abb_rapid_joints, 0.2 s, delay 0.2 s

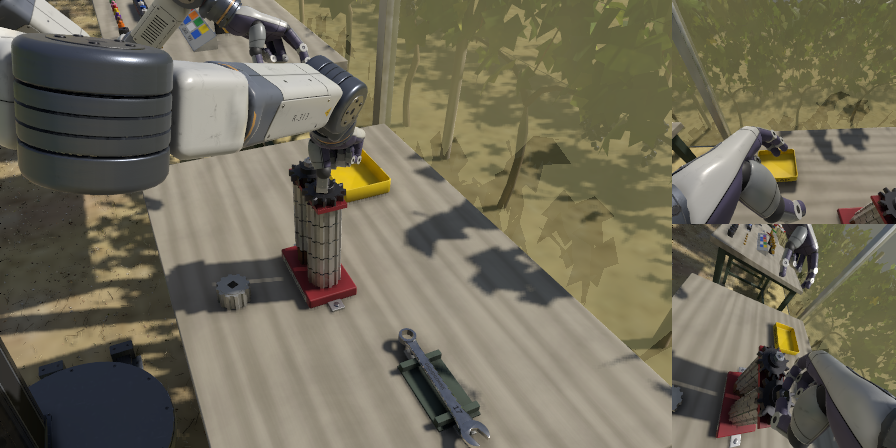R joints 97 59 -114 100 111 -38 -33, 543 -229 218, 0 0 -100, 49 87 0, 5, tips 18 33 106, 19 60 108, 6 45 63, -10 43 56, -22 42 51. L joints 34 16 -30 115 21 -87 68, 574 40 292, 15 -56 -82, -97 -26 0, 72, tips 15 -3 124, 24 -90 125, 6 -90 125, -10 -40 66, -21 -39 60. Torso joints 760. Base. Camera 274 -877 677, 32 73 -61, 92 -40 1
T_ROB_R: MoveAbsJ [97.0,58.9,-114.3,99.7,111.0,-38.2,-33.4], vmax, fine, tool0;
T_ROB_R: g_MoveTo 4.7;
T_ROB_R: Set_thumb [18.5,32.7,106.3];
T_ROB_R: Set_index [18.6,60.1,108.2];
T_ROB_R: Set_middle [6.4,44.7,62.8];
T_ROB_R: Set_ring [-9.8,43.0,55.7];
T_ROB_R: Set_little [-21.8,41.7,51.1];
T_ROB_L: MoveAbsJ [34.1,15.7,-29.7,115.4,20.9,-87.0,68.1], vmax, fine, tool0;
T_ROB_L: g_MoveTo 72.1;
T_ROB_L: Set_thumb [15.0,-3.3,124.3];
T_ROB_L: Set_index [23.8,-90.3,125.4];
T_ROB_L: Set_middle [6.0,-90.4,125.4];
T_ROB_L: Set_ring [-9.8,-40.0,66.3];
T_ROB_L: Set_little [-20.7,-38.8,59.7];
Set_torso [759.6];
Set_base [0.0,0.0,0.0];

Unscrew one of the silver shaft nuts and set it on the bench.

T_ROB_R: MoveAbsJ [87.7,48.3,-102.3,79.4,129.0,-69.6,-86.1], vmax, fine, tool0;
T_ROB_R: g_MoveTo 0.0;
T_ROB_R: Set_thumb [18.9,49.6,96.3];
T_ROB_R: Set_index [22.0,42.0,95.3];
T_ROB_R: Set_middle [6.4,44.7,62.7];
T_ROB_R: Set_ring [-9.9,43.2,55.5];
T_ROB_R: Set_little [-21.3,41.3,51.2];
T_ROB_L: MoveAbsJ [33.6,15.8,-29.7,115.1,20.8,-86.4,68.0], vmax, fine, tool0;
T_ROB_L: Set_thumb [15.1,-3.0,124.3];
T_ROB_L: Set_index [23.8,-90.5,125.4];
T_ROB_L: Set_middle [6.0,-89.4,125.3];
T_ROB_L: Set_ring [-9.8,-40.1,65.5];
T_ROB_L: Set_little [-20.4,-38.8,59.8];
Set_torso [763.2];
